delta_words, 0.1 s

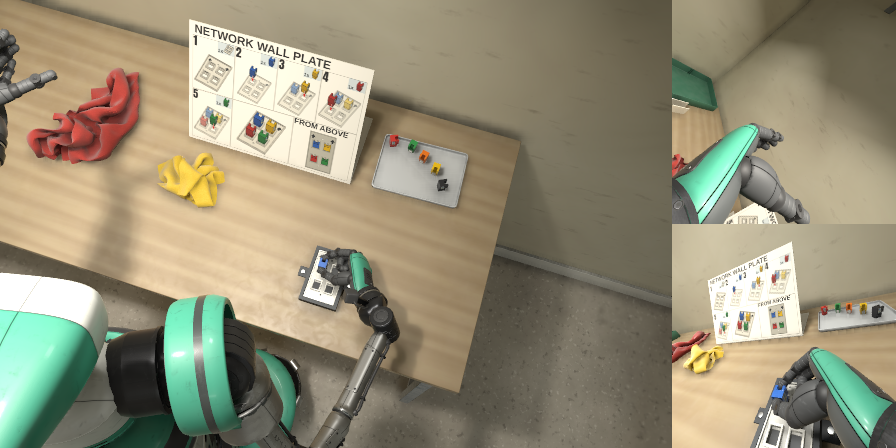R -22 1295 397, -76 58 29, 34 -4 94, 7, tips 15 30 124, 16 60 125, 7 45 64, -10 42 57, -22 42 51. L -480 789 576, 66 -4 75, 74 -8 -66, 96, tips 15 12 123, 21 -106 124, 4 -106 125, -13 -107 122, -28 -104 102. Base. Camera 1339, 0 93 35, 100 0 0

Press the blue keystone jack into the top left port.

R down 3 near 1 close 7t505538481i508464480m500500501r500501501l500500500 L right 0 B500500500
